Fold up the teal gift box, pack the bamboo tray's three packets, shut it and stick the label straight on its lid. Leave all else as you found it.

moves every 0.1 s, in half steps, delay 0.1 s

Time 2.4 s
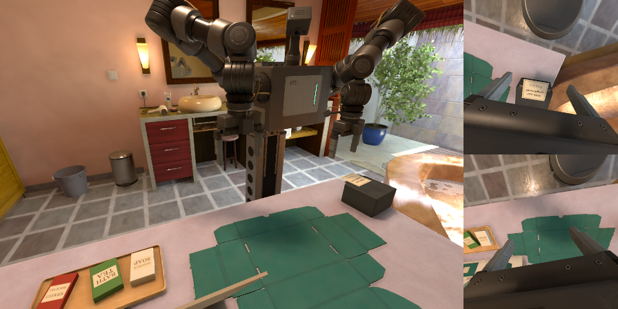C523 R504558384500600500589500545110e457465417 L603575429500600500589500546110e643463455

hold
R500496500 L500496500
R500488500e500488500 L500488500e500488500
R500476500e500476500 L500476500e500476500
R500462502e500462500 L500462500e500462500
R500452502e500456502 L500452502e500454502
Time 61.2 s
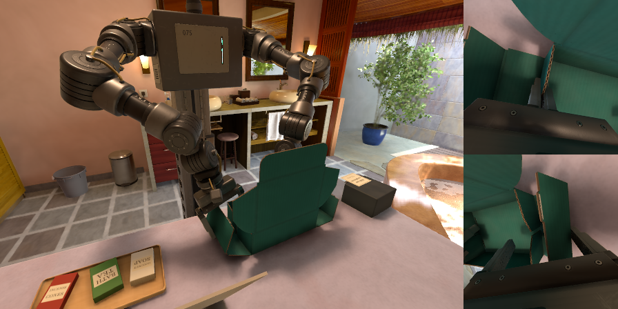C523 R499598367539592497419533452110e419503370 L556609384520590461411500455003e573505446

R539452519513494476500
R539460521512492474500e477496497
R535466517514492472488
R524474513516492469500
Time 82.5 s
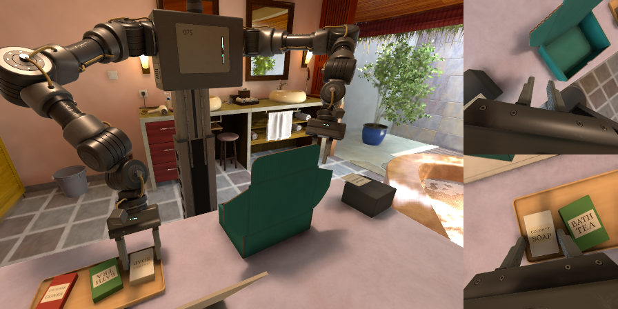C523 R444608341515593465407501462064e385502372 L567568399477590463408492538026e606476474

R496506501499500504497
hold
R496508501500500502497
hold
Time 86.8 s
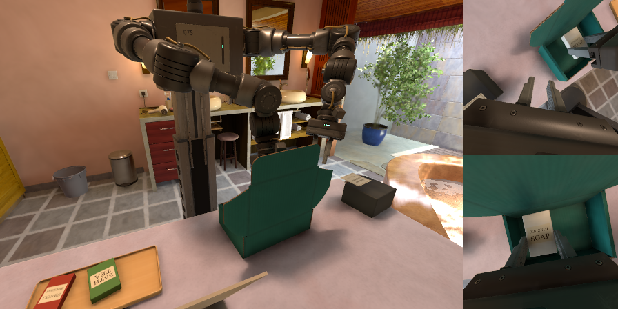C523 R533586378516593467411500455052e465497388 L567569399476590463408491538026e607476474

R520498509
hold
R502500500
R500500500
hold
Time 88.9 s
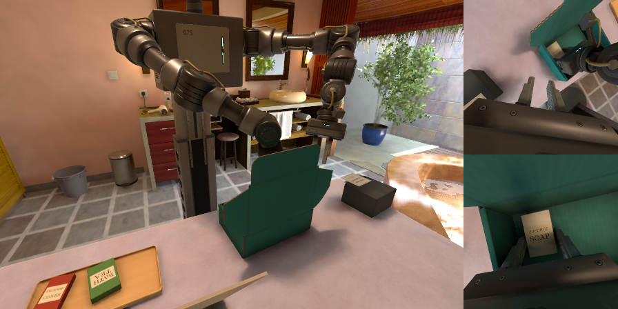C523 R538609378517593466411500454060e473512402 L567569399477590463408491538026e607476474

R498476502
R499448504
R497414507e487442453
R491400507502500500512e487434451
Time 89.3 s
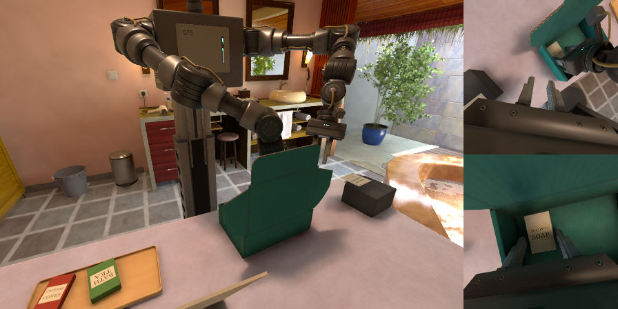C523 R538603378517593466411500454060e472509399 L567569399476590463408491538026e607476474

R474406500
R450426487500498500500
R419460469
R397486456500496500500
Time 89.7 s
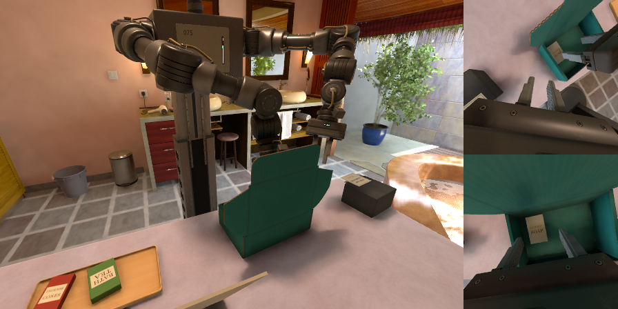C523 R529585377518592466412500453072e462497385 L567569399476590463408491538026e607476474

R382504451502494502500
R379504449
R381502449500494500500
R382504451500494500500
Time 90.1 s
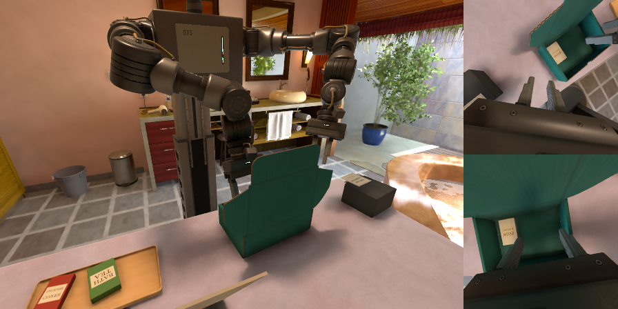C523 R509586368518593467413500451072e446496376 L567569399476590463408491538026e607476474

R384504450500494500500e379484463
R384504450
R381504449500496500500
R379506449500494500500
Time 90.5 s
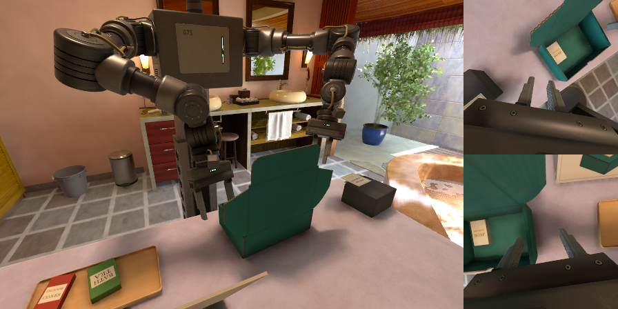C523 R487586359520593468415500448072e423494368 L567569399476590463408491538026e607476474

R381504449500494500500
R384502450500494500500
R384502450500494500500
R384504450500494500500e391480516
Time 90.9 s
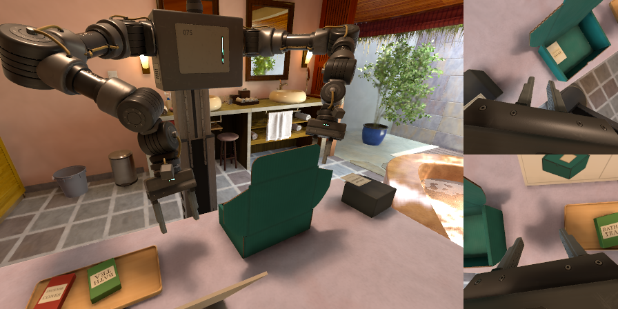C523 R464587349521593468417500444072e398492367 L567569399477590463408491538026e607476474

R382504451500496500500 L500500500
R381504449500496500500
R382502451500494500500
R386506452
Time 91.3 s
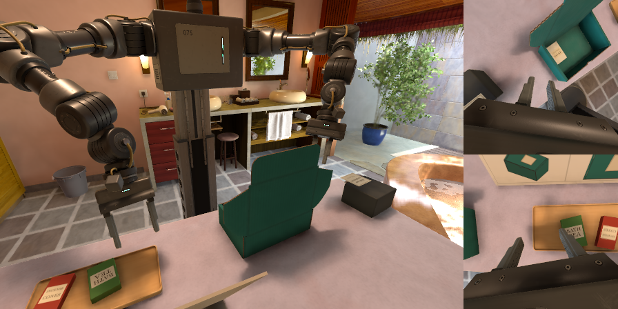C523 R438588338522593470419500441072e373488373 L567569399476590463408491538026e607476474

R416522464500496500500
R446540476
R472542488
R485530492
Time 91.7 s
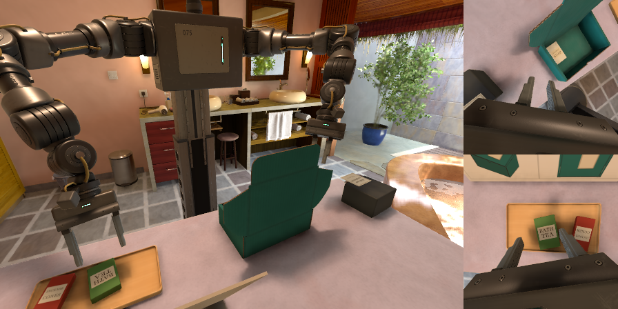C523 R426593333523593470420500440072e367489376 L567568399477590463408492538026e607476474

R493516497
hold
R498500500
hold
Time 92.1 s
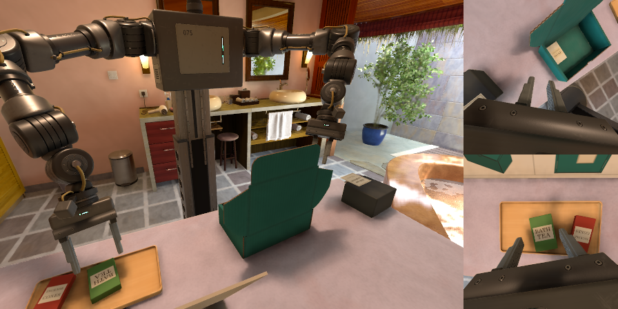C523 R425596332523593470420500440072e367491377 L567569399477590463408491538026e607476474

hold
R498530500500500500503
R494560501
R492570501
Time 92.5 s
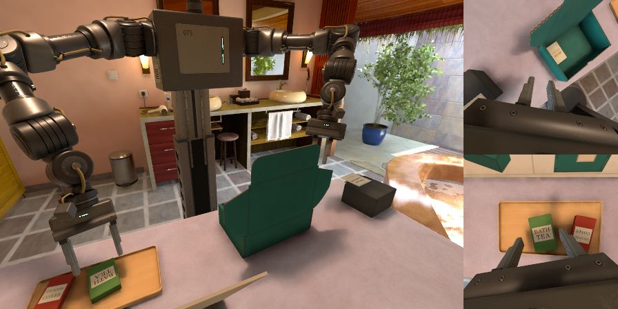C523 R424601333523593470420500440075e368494377 L567569399477590463408491538026e607476474

R496552499e520528499
R500530500e516514498
hold
hold
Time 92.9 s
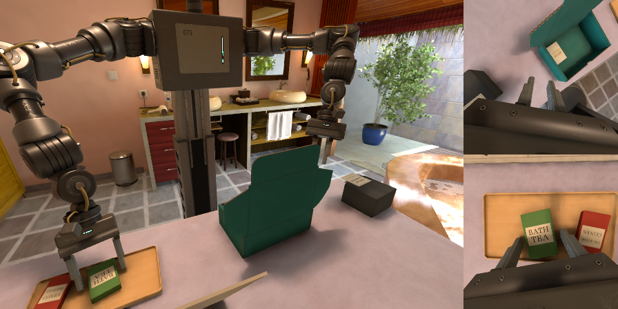C523 R424609332523593470420500440075e371498376 L567569399477590463408491538026e606476474

R500500502500500500497
R498500500500500500496
hold
R500498500500500500497
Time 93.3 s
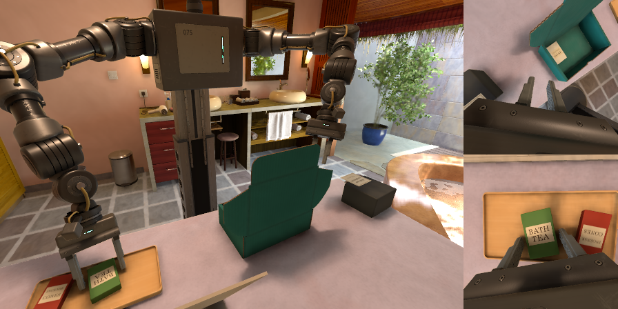C523 R424609332523593470420500440071e371498376 L567569399477590463408491538026e606476474

hold
R500498500500500500497
R500500500
R500500500500500500497
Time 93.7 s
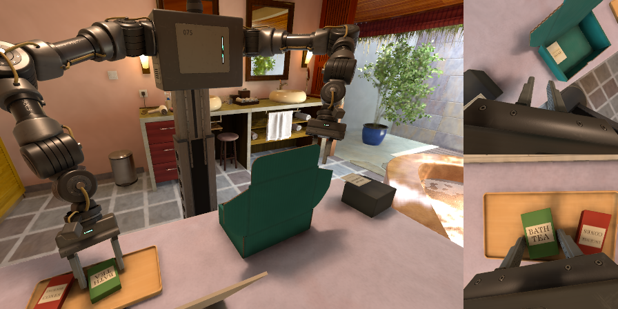C523 R424608332523593470420500440065e371498376 L567569399477590463408491538026e606476474

hold
R500500500500500500497
hold
R500500500500500500497
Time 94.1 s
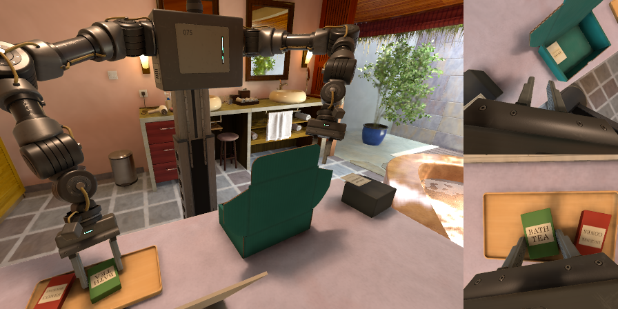C523 R424608332523593470420500440059e371498376 L567569399477590463408491538026e606476474

hold
R500500500500500500497
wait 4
R500480500
R500458502
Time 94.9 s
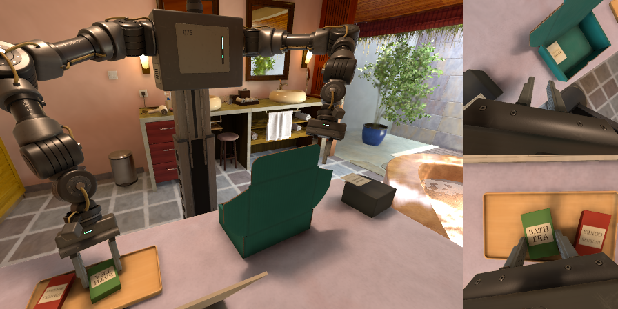C523 R424608332523593470420500440055e371498376 L567569399477590463408491538026e606476474

R502422502
R511402504
R534412513500502500500
R564438525500504500500
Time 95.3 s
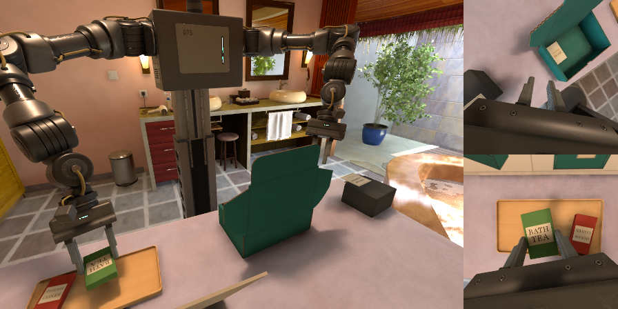C523 R424596333523593470420500440055e366491377 L567569399477590463408491538026e606476474

R593470539500506500500e555492474
R609488543500506500500
R616496550500506502500
R618496549500506502500
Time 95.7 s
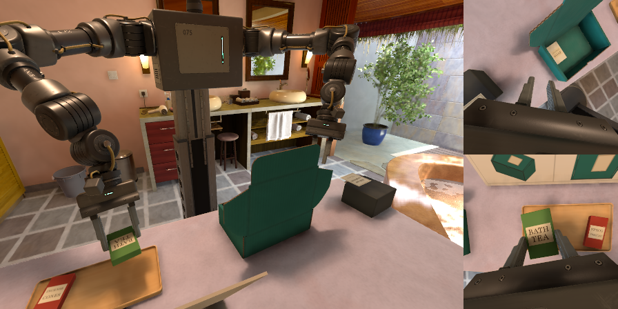C523 R442588340522593469418500443055e378489371 L567569399477590463408491538026e606476474

R616494550500506500500
R616496550502508500500e612512480
R616496550502508500500e619512487
R614496548500506500500e620508493
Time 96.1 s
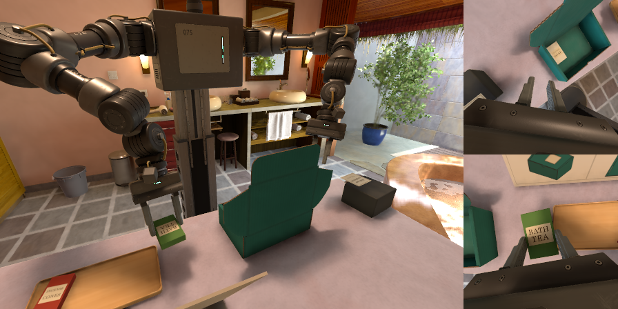C523 R462587348520593468416500446055e394491368 L567569399477590463408492538026e606476474

R616496550500506500500
R614496548500506500500
R616494550500506500500
R612496548500506500500
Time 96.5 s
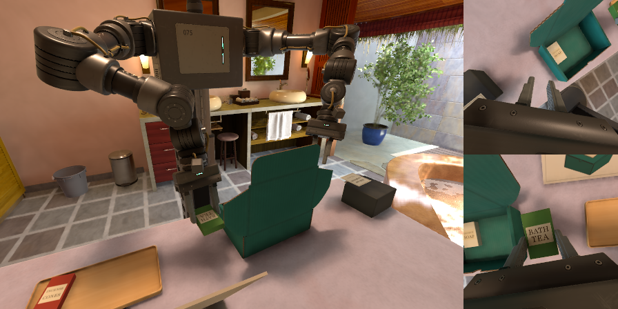C523 R485586357519593468413500450055e418493368 L567569399477590463408491538026e606476474

R604496546500506500500
R586496538500506500500
R565496527
R543498518
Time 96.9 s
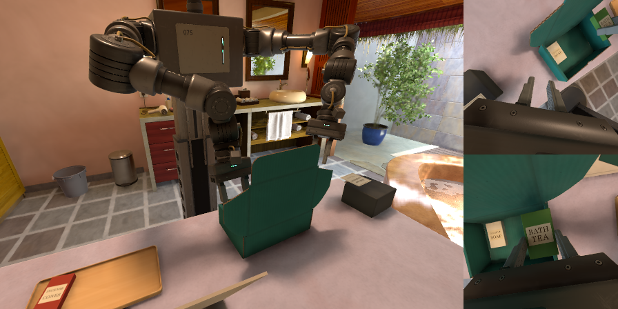C523 R504586366517593467411500454055e439496373 L567569399477590463408491538026e606476474

R522498509498502500500
hold
hold
R500500500
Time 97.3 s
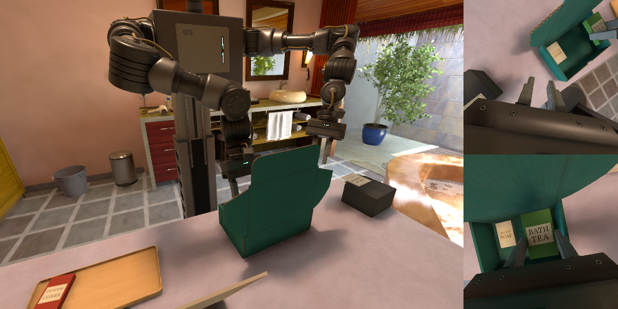C523 R510585368517593466411499455055e445496375 L567569399477590463408491538026e606476474

hold
R500518498
R501550496
R503582492
R505602491e512558527
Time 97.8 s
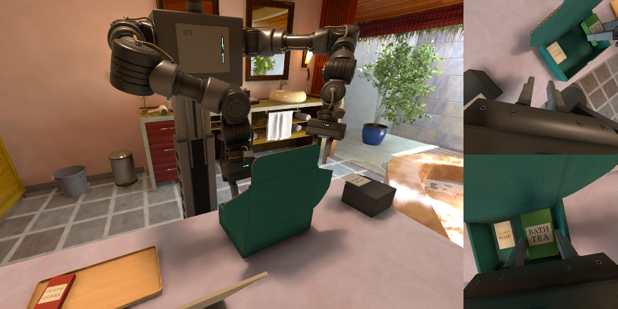C523 R511591368517593466411499455055e446501377 L567569399477590463408492538026e606476474

R505594491e510548525
R503570495
R501540496500500498508
hold
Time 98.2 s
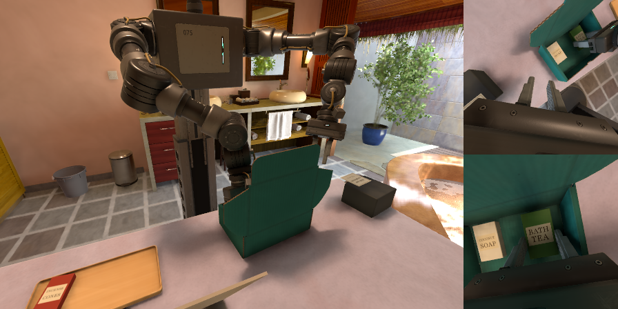C523 R511606366516593466411499455055e448508381 L567569399477590463408491538026e607476474

hold
hold
hold
R500500500
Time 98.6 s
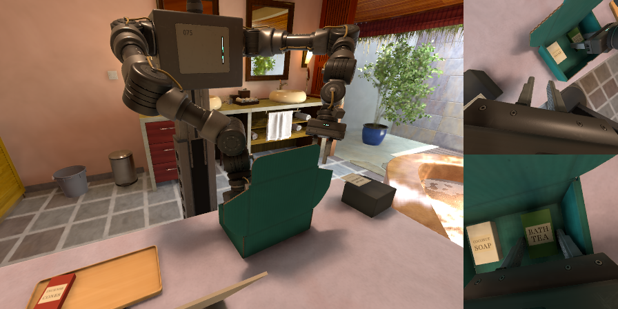C523 R512609366517593466411500455063e448509382 L567569399477590463408491538026e606476474

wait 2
R498476502
R497450507
R497416507
R493400507500500500497
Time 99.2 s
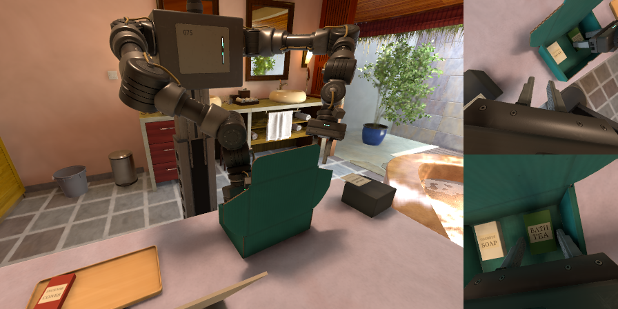C523 R511603367517593466411500455063e447507380 L567569399476590463408491538026e606476474

R476402499
R454424490502502502500
R422460475505504503500
R399486462507506503500
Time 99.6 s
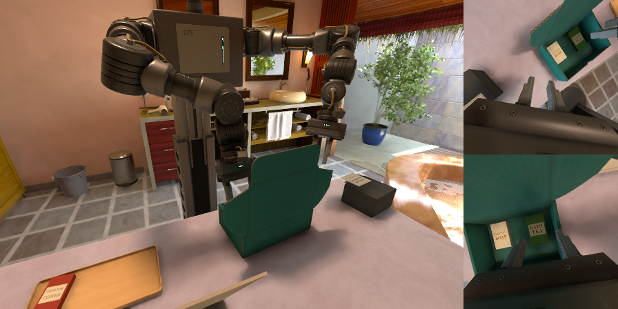C523 R506586366517593467410500455060e441497374 L567569399476590463408491538026e606476474

R384500456507506503500e396484469
R384502454507506503500e393486475
R384504456507506503500e392486481
R387504458507506503500e391488488
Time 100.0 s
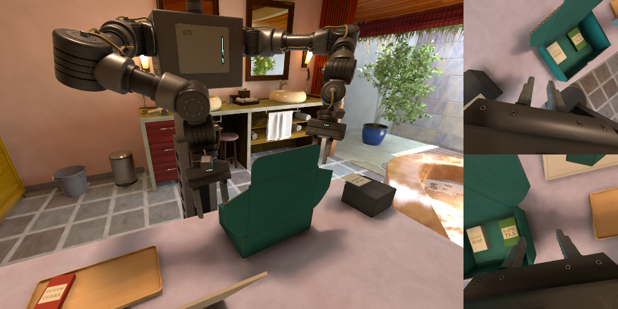C523 R484585358514594470409500459060e423493368 L567569399477590463408491538026e607476474

R387502458507504503500e394484493
R384502456507506503500
R384502456507506503500
R384502456506506501500
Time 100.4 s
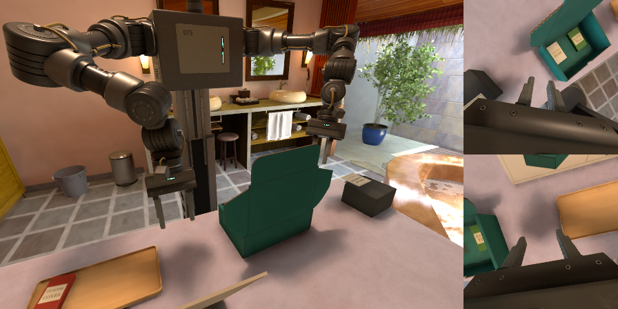C523 R462586350511596473407500462060e402491367 L567569399476590463408491538026e607476474

R384502454506506501500
R386502454505506503500
R386502456505506503500
R387502458507506503500e426482521
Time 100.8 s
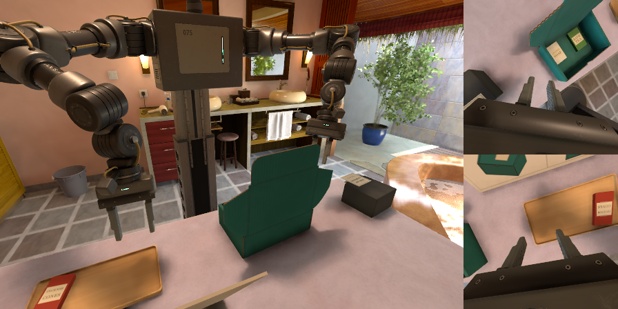C523 R440587341509597477406500466060e384489370 L567569399477590463408491538026e607476474

R387502458506506501500e432482522
R386502456506506501500
R384502456505506503500
R391506459505506503500
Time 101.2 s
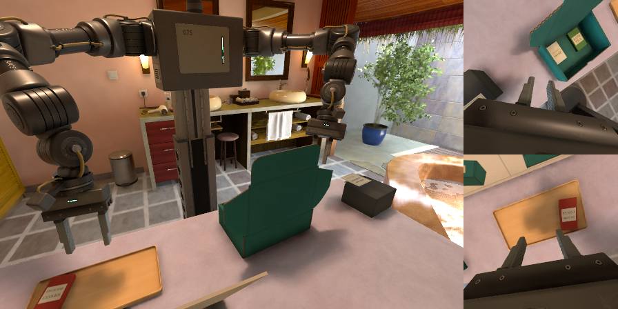C523 R418587333507598481405501470060e371486374 L567569399477590463408491538026e607476474

R417522470505504503500
R449538481
R474540490
R485530494
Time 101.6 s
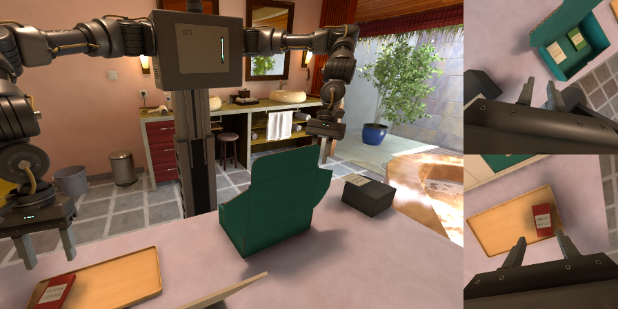C523 R403593327505598483404500472060e366488376 L567569399477590463408492538026e606476474

R492516497
hold
hold
hold
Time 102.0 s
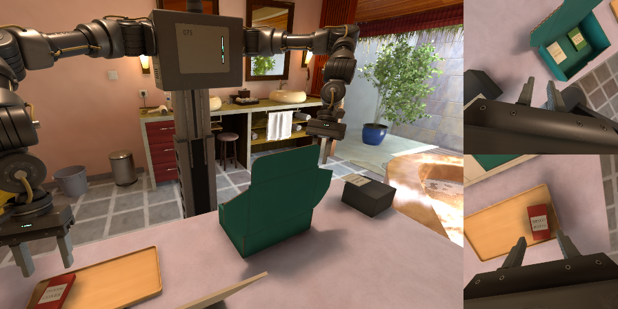C523 R402595327505598483404500472060e366489376 L567569399477590463408491538026e606476474

hold
R504530499500506500504
R504558501500510500500
R504570501
R500554500500504500500
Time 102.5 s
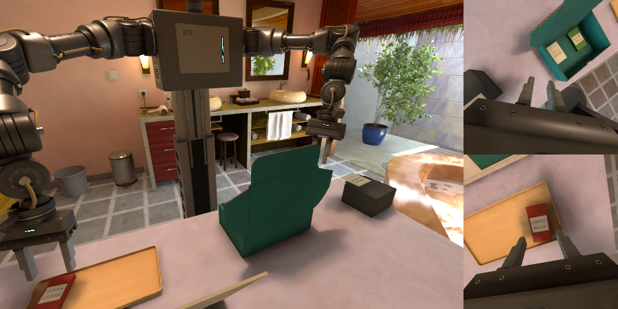C523 R402600327504598483403500475061e369493376 L567569399477590463408492538026e606476474

R500530500
R500512502
hold
R500500502500500500497
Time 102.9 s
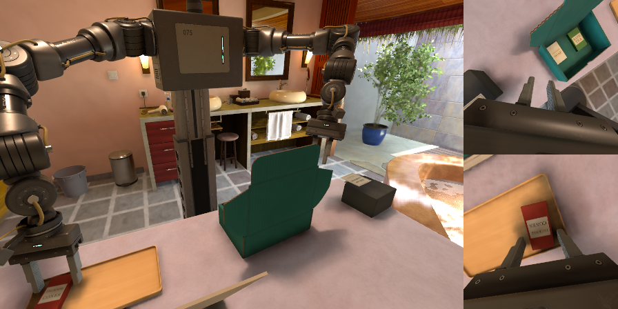C523 R402607327504598483403500477064e372497376 L567569399477590463408491538026e606476474

R500500500500500500496
hold
R500500500500500500497
hold
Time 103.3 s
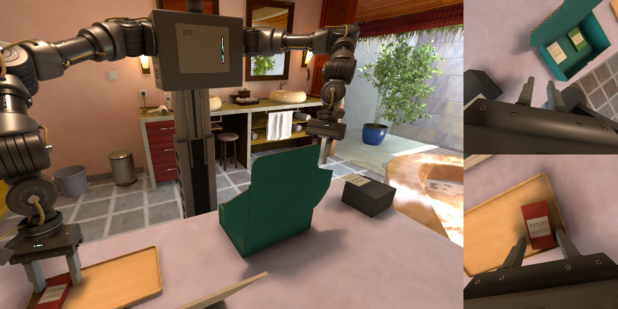C523 R403608327504598483403500477057e372498376 L567569399477590463408491538026e606476474

R500498500500500500497
hold
R500500500500500500497
hold
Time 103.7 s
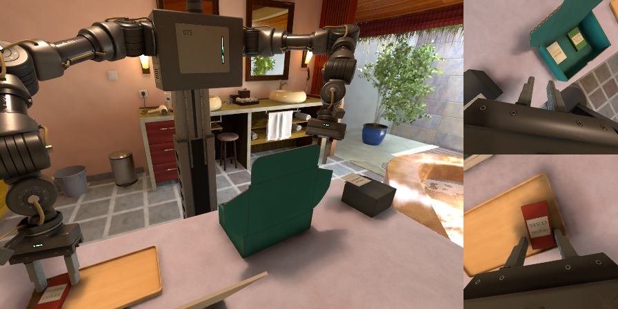C523 R403607327504598483403500477051e372498376 L567569399477590463408491538026e606476474

R500500500500500500497
hold
R500498500500500500497
hold
